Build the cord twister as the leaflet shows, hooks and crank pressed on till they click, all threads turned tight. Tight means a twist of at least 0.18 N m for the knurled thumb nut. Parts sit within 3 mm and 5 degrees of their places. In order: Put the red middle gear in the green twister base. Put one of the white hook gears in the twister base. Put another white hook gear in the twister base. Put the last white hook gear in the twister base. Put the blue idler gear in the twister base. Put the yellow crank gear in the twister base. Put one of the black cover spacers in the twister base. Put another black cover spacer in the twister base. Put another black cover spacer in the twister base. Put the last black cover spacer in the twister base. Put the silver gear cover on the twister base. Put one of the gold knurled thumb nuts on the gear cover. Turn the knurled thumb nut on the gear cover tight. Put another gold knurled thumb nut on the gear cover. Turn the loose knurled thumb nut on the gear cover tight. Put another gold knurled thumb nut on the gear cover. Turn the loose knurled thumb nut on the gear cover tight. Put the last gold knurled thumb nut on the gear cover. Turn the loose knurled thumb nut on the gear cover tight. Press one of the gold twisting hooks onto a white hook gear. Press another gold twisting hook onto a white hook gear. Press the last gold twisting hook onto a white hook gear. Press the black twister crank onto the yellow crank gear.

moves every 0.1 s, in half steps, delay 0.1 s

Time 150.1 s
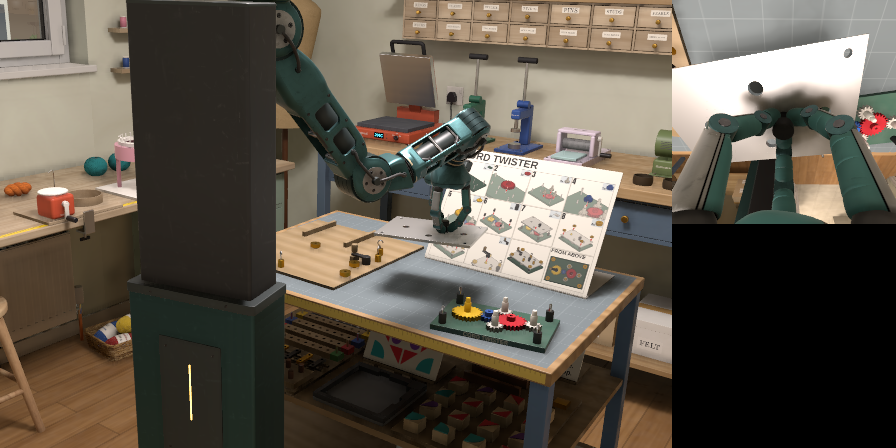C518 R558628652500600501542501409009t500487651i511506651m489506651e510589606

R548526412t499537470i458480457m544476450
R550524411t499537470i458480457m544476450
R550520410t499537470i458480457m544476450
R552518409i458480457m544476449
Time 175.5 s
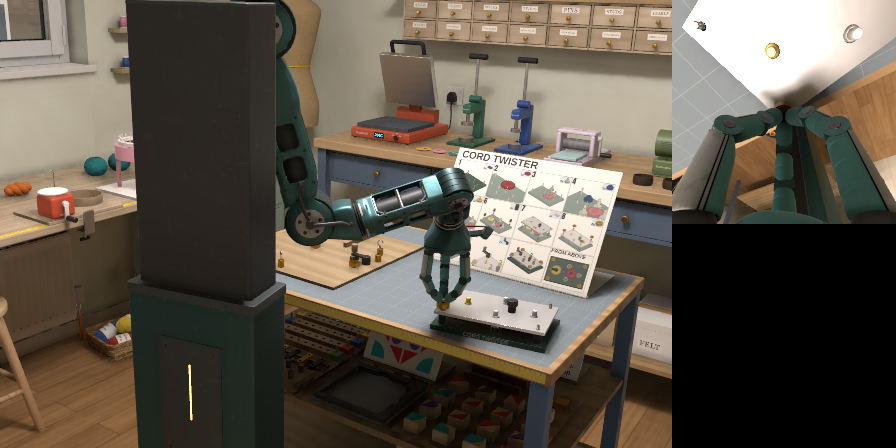C518 R552649604500600500508500400004t500490652i509505652m491505652e488602584

hold
hold
hold
R499512498498550501500t500498501
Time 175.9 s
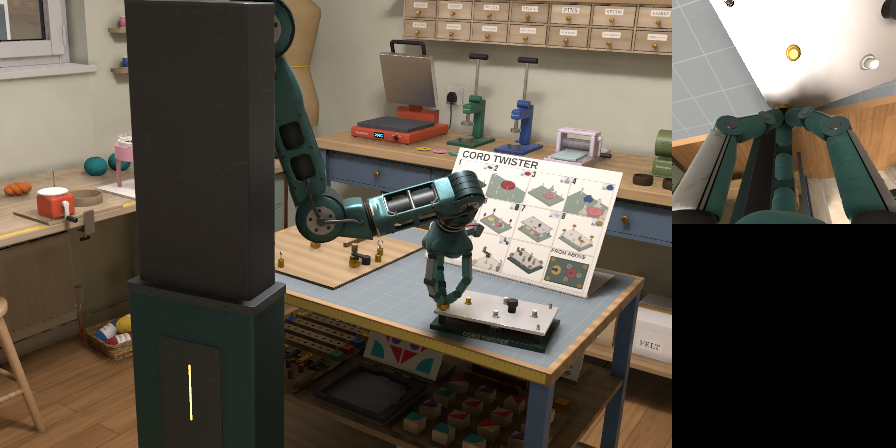C518 R552649605500600500519500402004t500490652i509505652m491505652e490602584

R499514498498600501500m500500501
R499514498500620500500
R499514498500620500500
R500512500498618499500t500498501i502501501
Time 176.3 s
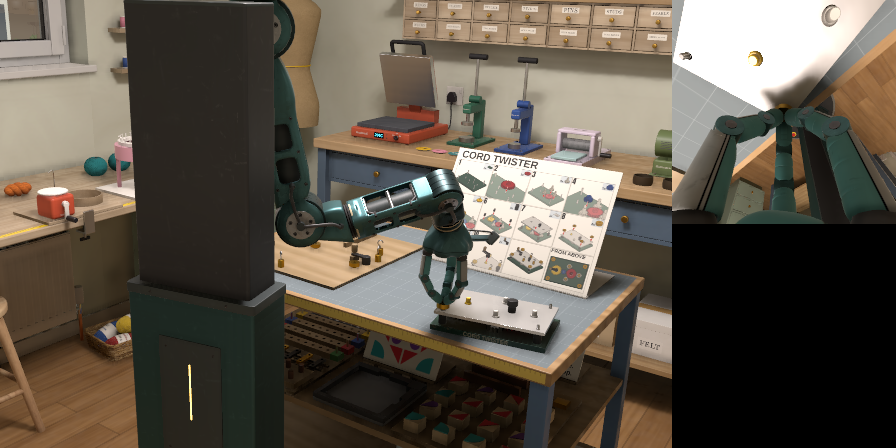C518 R552649604499600500443500418004t500490652i509505652m491505652e478604584

R500508500498606499500m499501501
R500498500499530498500
R500486500500442500500t500498501
R502484499500398500500
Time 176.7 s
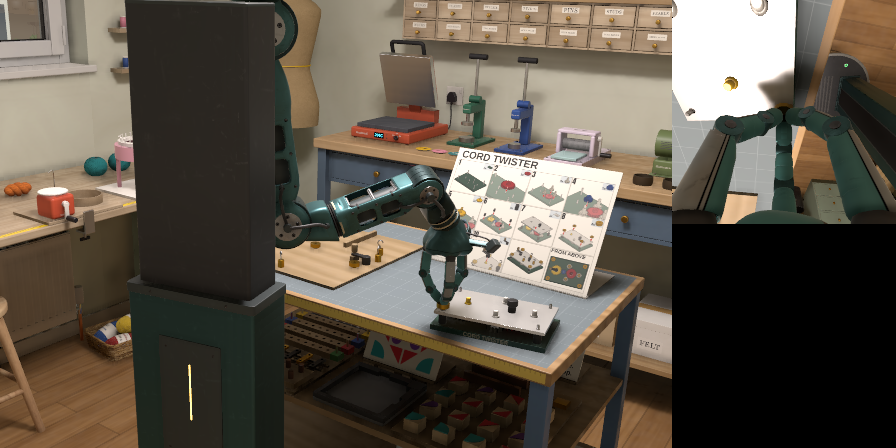C518 R551648604499600499421499439006t500489653i510506653m491505653e474605584

R504492499501386498500t500501500i499500500
R502508499502382499500m500500499
R502522499500388500500
R502520501500462500500
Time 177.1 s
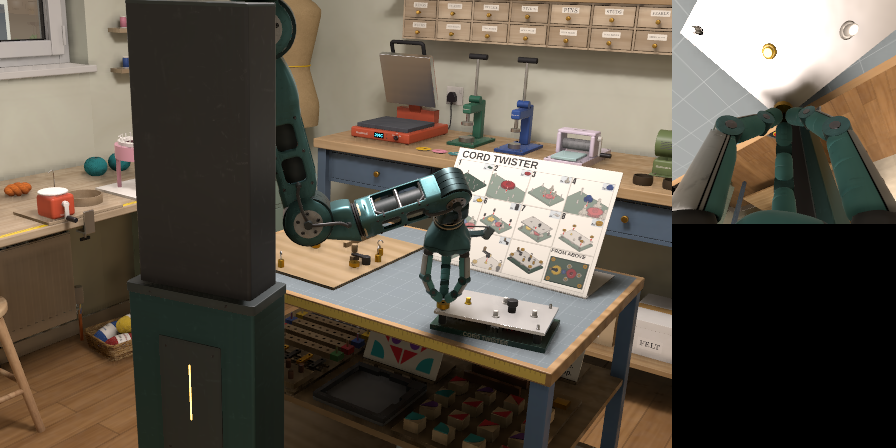C518 R552648604500600500504500400004t500490652i509505653m491505652e487602584

R500514500500558500500t500499500
R499514498498608501500
R498514499498620501500m500500501
R498512501500618500500t500498501
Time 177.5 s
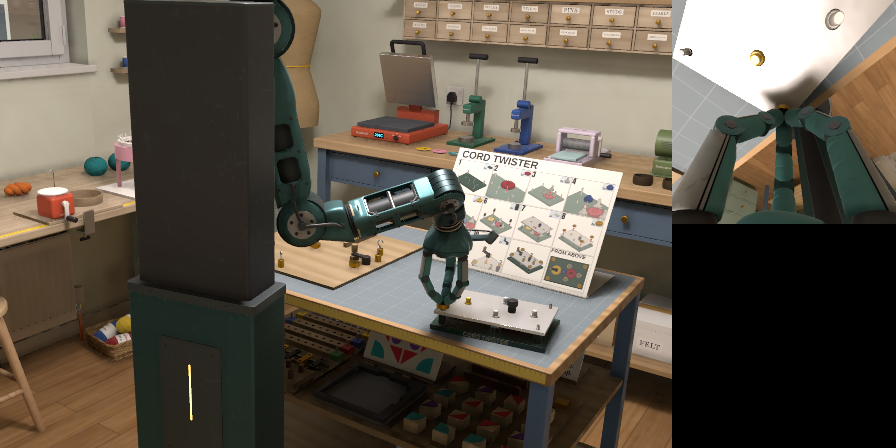C518 R552649604500600499456499410004t500490652i509505652m491505652e482604584

R498510501500614500500i501501501
R501500502500548500500
R501488502499456498500t500498501i502501501
R500484500499404498500
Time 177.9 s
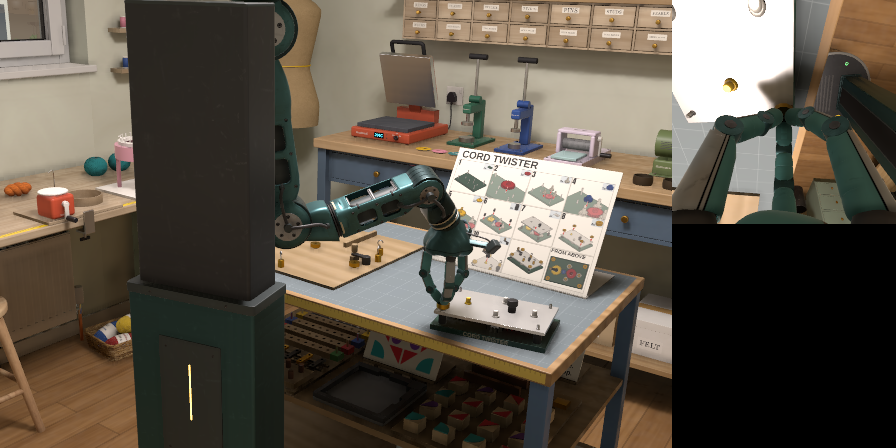C518 R551648604499600499424499435006t500489653i509505653m491505653e475605584

R502488499502386499500t500501500i500500499
R502504499500382500500t500501500
R504520499500384500500i499500500
R502522501502444501500
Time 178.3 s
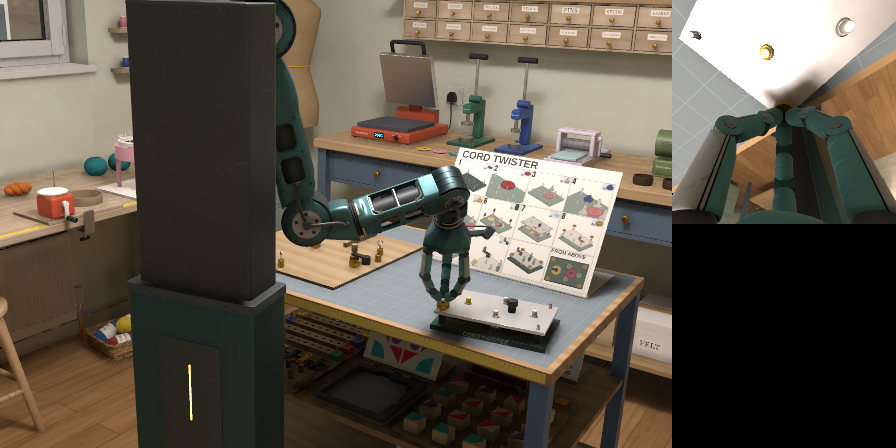C518 R551648604500600499501499400005t500490653i509505652m491505653e487603584

R502514501500540500500
R500514500498600501500t500499500
R500514500500618500500
R500514500500620500500
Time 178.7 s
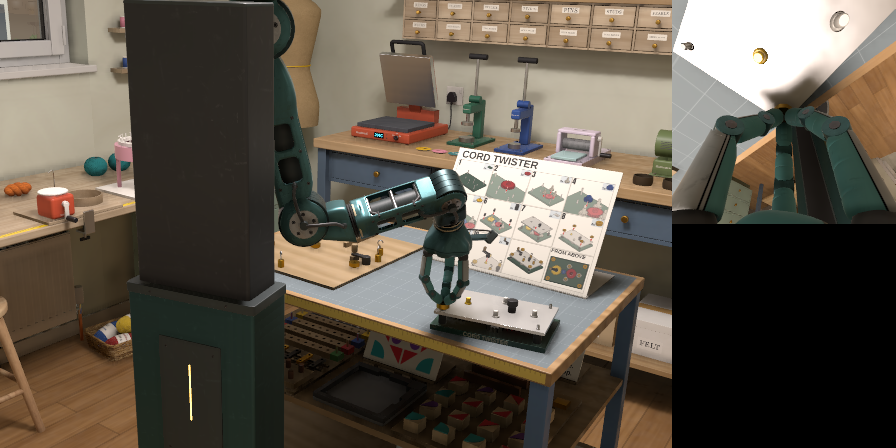C518 R552649604499600500450499413005t500490652i509505652m490506652e479604584

R500510500499618498500
R501502502499564498500t500499501
R501490502499474498500
R502484499500412500500t500499501
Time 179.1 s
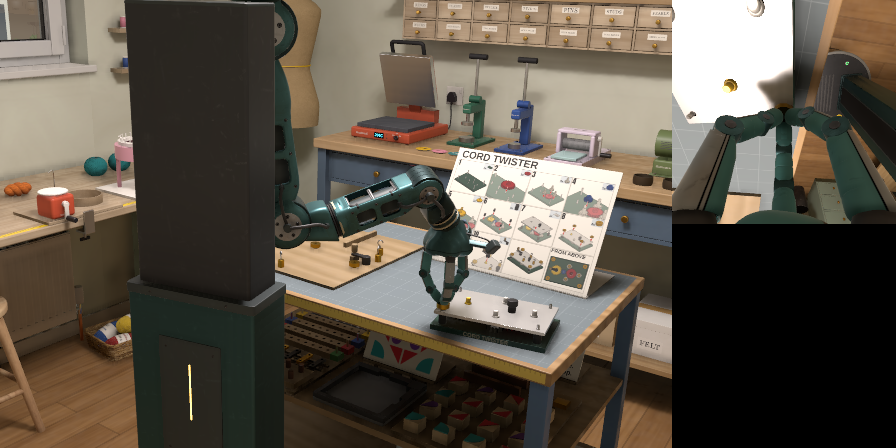C518 R551648605499600500417499444005t500489653i509505653m491505653e474605584

R504488499499388498500
R502502499502382499500
R500518500502382499500
R502522501502428499500
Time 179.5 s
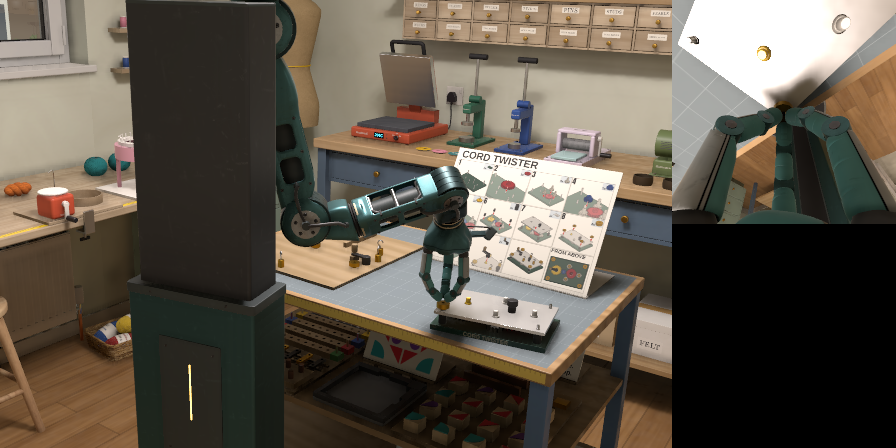C518 R551648604500600500497500400006t500489653i509505653m490505653e486603584

R502514501500520500500
R500514500498592501500t500499500
R499514498498618501500m501500500
R500514500500620500500
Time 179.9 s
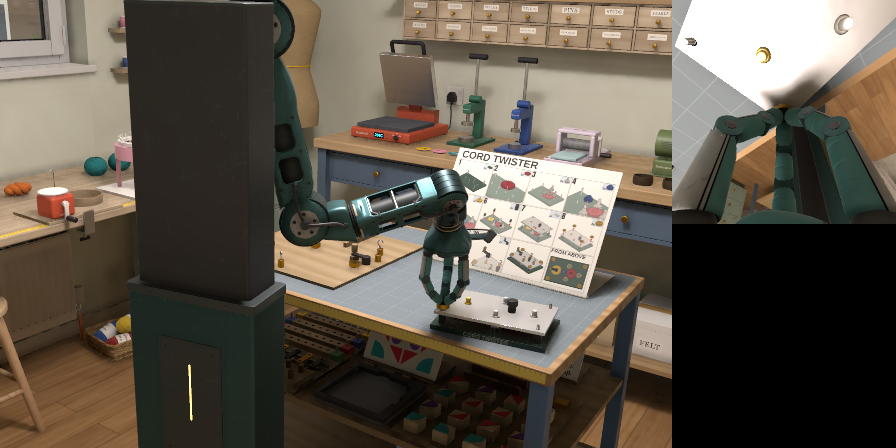C518 R552649604500600500454499411005t500489652i509505652m490506652e480604584

R500512500500616500500
R500504500499580498500
R500494500499494498500i501501500
R500484500500420500500
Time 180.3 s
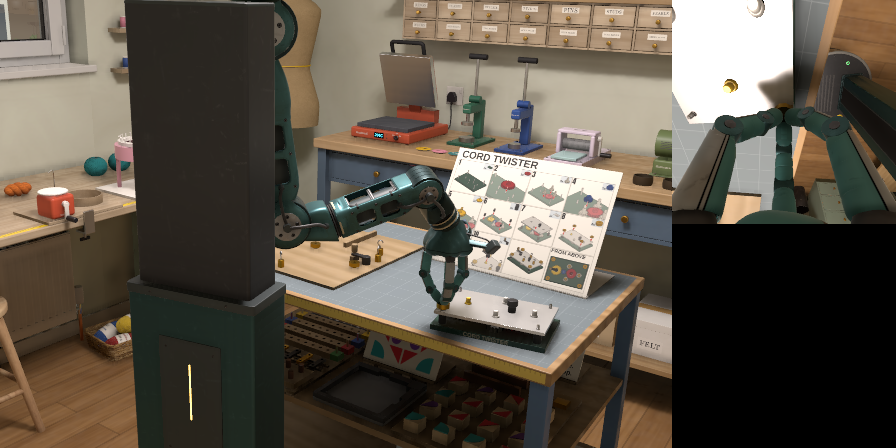C518 R551648604499600500420499441005t500489652i509505653m491505653e474605584

R504486499500390500500
R504498499499384498500
R502514499502382499500
R501522502502412499500i499500500
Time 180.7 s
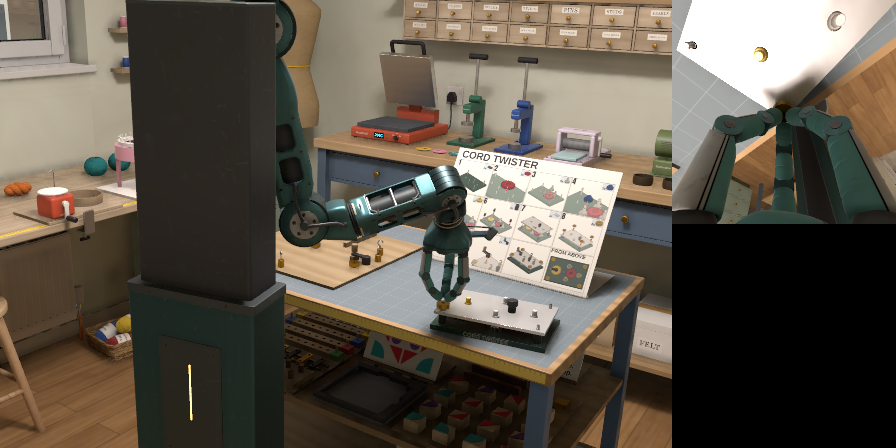C518 R551648604500600499493499400006t500489653i510506652m491505653e486603584

R502516501500500500500
R500514500498582501500
R500514500498614501500
R500514500500620500500
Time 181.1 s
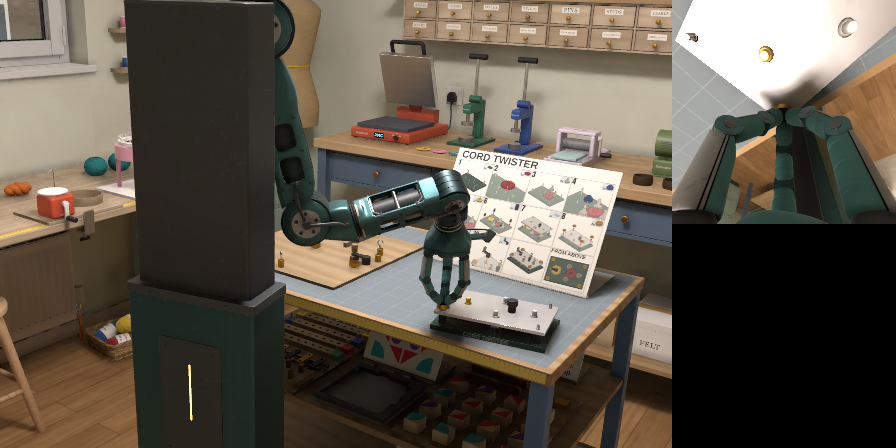C518 R552649604500600499468499405005t500489652i509505652m491505652e484603584

R500512500499618498500
R500506500499594498500
R500496500499512498500t500500501
R500484500500432500500
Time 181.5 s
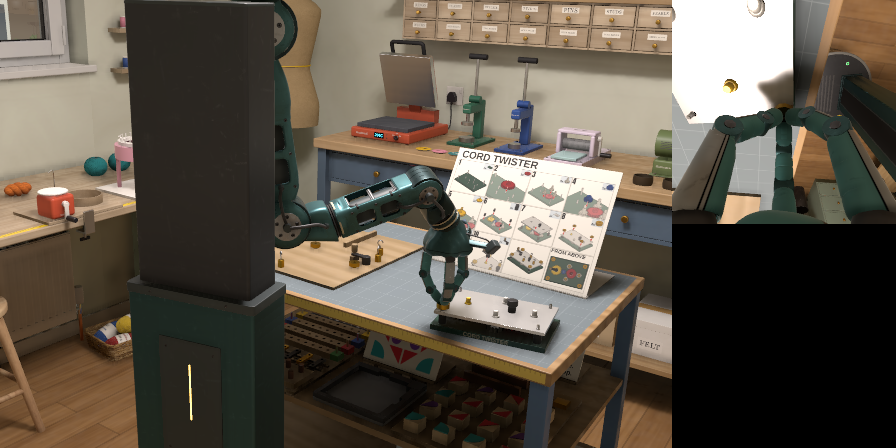C518 R551649604499600500418499443005t500489653i509505652m491505652e474605584

R504484499500394500500
R504494499500384500500
R502512499500382500500t500500499
R502524501502398499500
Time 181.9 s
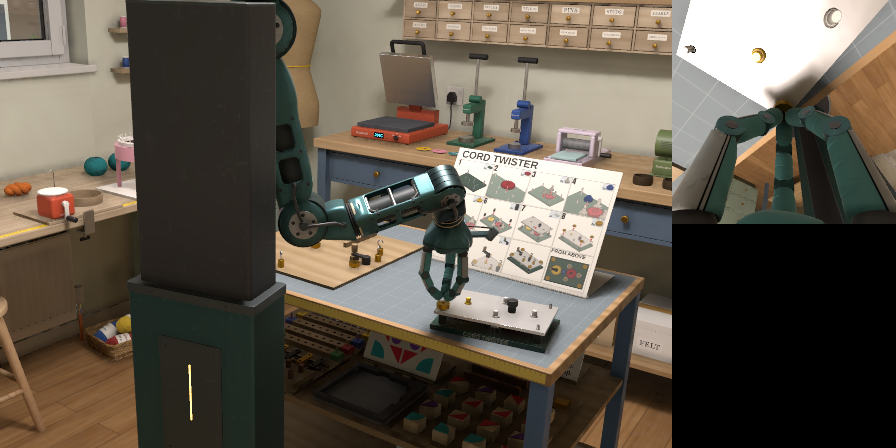C518 R551648604500600499488499401005t500489653i509505652m491505653e485603584

R501520502502482499500
R500514500500570500500
R500514500498612501500t500499501
R500514500500620500500
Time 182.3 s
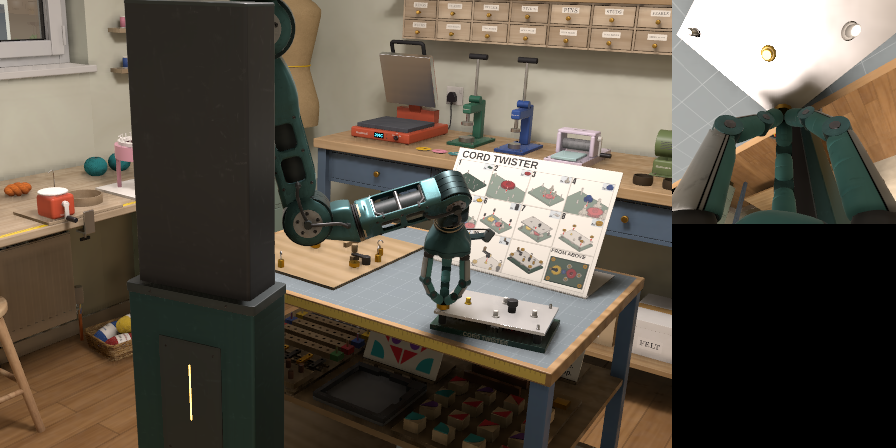C518 R552649604499600499462499408004t500490652i509505652m491505652e481604584

R500512500499618498500i501501501
R500508500499606498500
R500498500499530498500
R500486500500442500500
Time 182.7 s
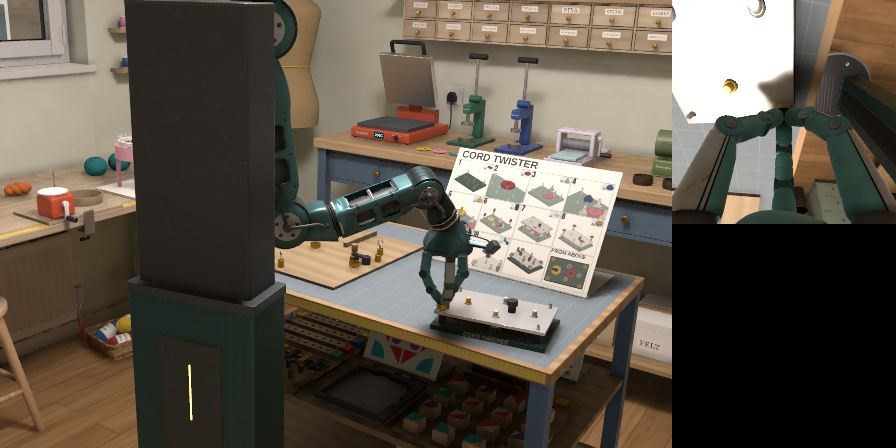C518 R551649604499600500414499449004t500490652i509505652m491505652e474605584

R502484499500398500500
R504490499499386498500
R502508499500382500500
R502522501501384502500
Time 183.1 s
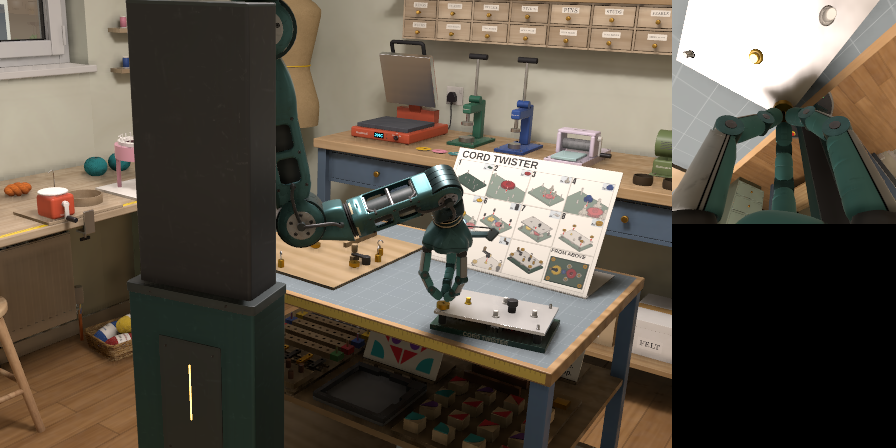C518 R551648604500600499484499401005t500489653i510506653m491505653e484603584

R502520501502422501500
R500510500502470499500
R500510500
hold
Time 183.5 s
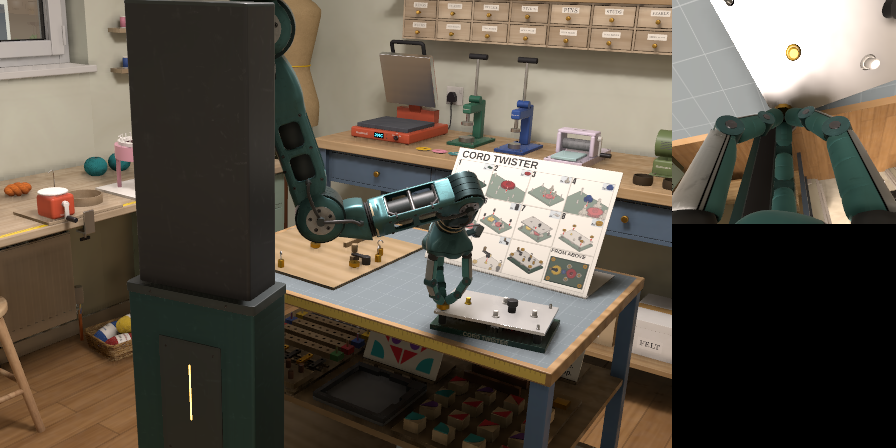C518 R552649604501600501519501402004t500490652i509505652m491505652e490602584

R500510500498506501500
R500512500498542501500
R500514500498588501500
R500514500498614501500
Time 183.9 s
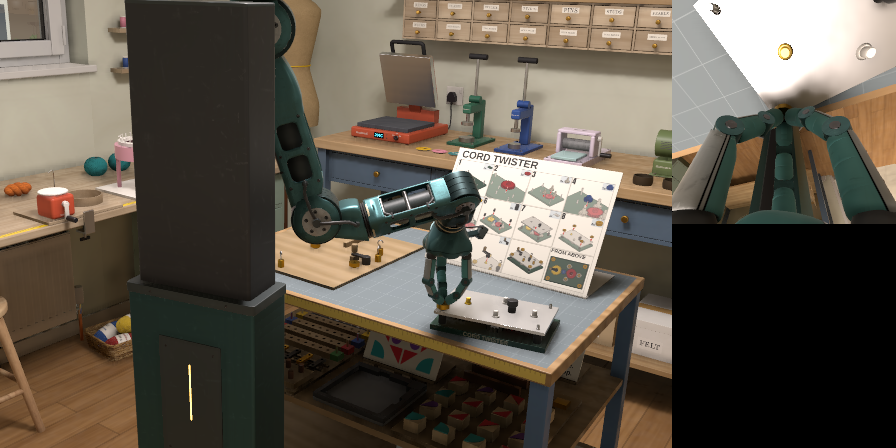C518 R552649604500600500488500401004t500490652i509505652m491505652e485603584

R500514500500620500500m499500500
R500512500499620498500t500498501
R500510500499614498500
R500500500499548498500m499500501
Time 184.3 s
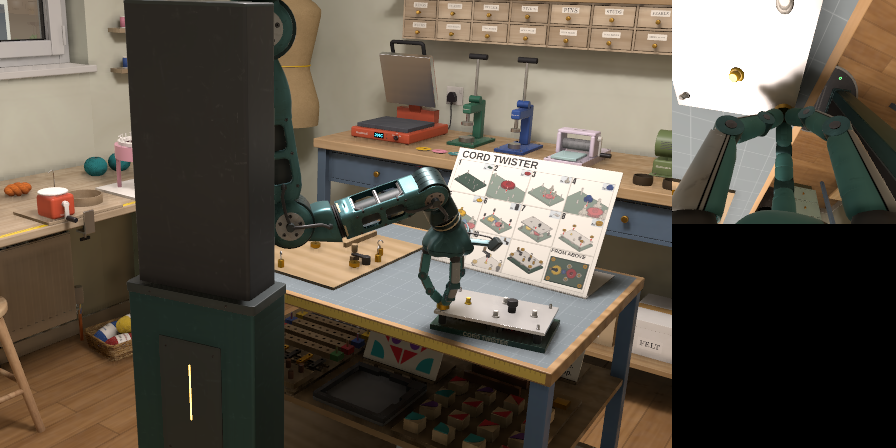C518 R552649604500600500422499437004t500490652i509505652m491505652e476605584

R500488500500458500500
R502484499500404500500t500498501
R504488499500386500500t500500499m501500500
R502504499500382500500t500501500
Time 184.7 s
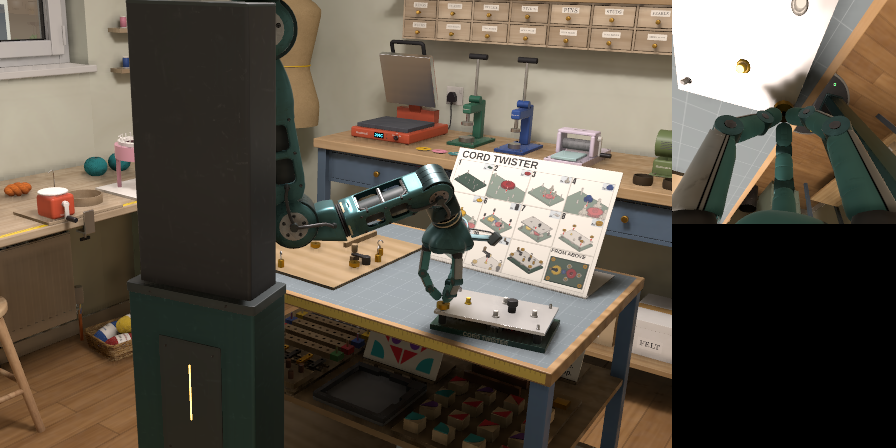C518 R551647604499600499448499415007t500488653i510506653m490506653e477605584

R502522499500382500500
R501522502502444499500t500501500
R500514500500540500500
R500514500500600500500
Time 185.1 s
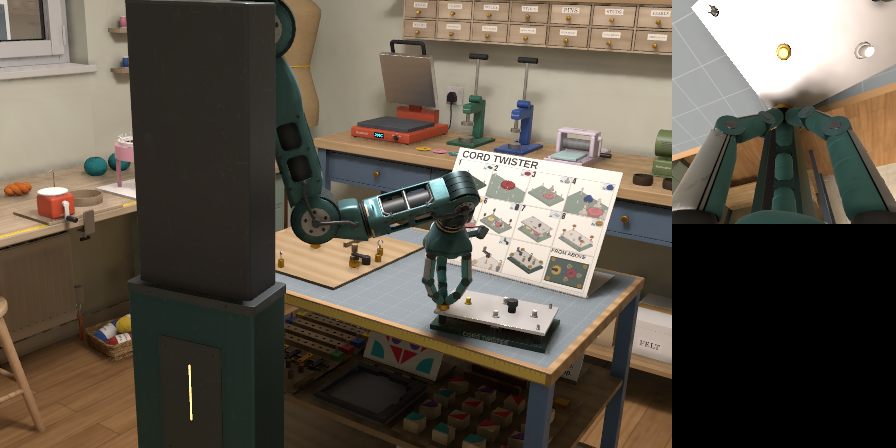C518 R552649604500600500491500400005t500490652i509505652m490506652e485603584

R500514500500618500500t500499500
R500514500500620500500
R500512500500618500500
R501502502499564498500
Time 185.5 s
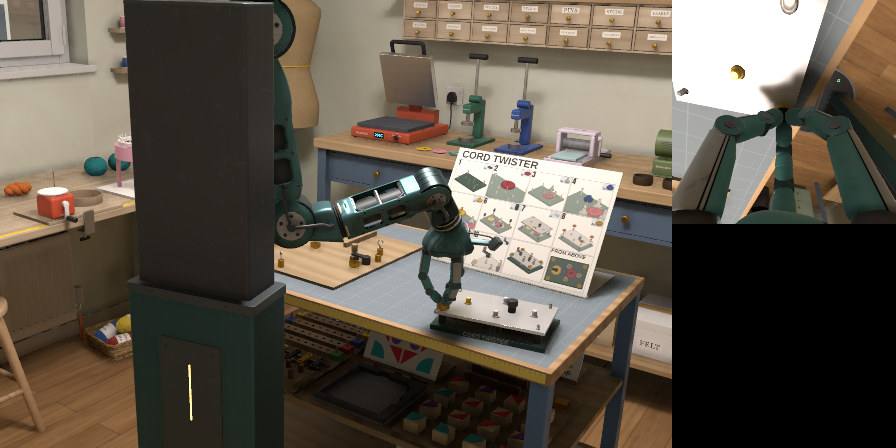C518 R551649604499600500418499443005t500489652i509505652m490506652e474605584

R501490502499474498500
R502484499500412500500
R504488499500388500500
R502502499502382499500
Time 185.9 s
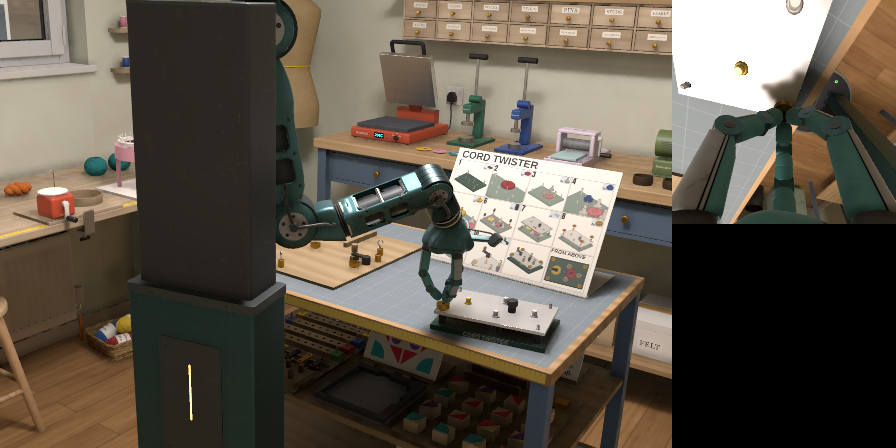C518 R551647604499600499454499411006t500489652i510506653m491505653e480604584

R502518499502382499500
R501522502502428499500
R501514502500520500500
R500514500498590501500
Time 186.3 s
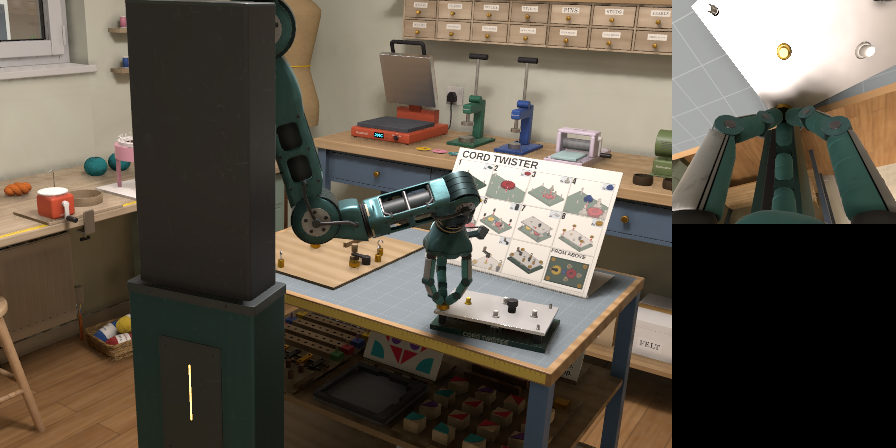C518 R552649604500600500495500400005t500489652i509505652m490506652e486603584

R500514500498616501500
R500514500499620498500
R500512500499618498500
R501504502499580498500
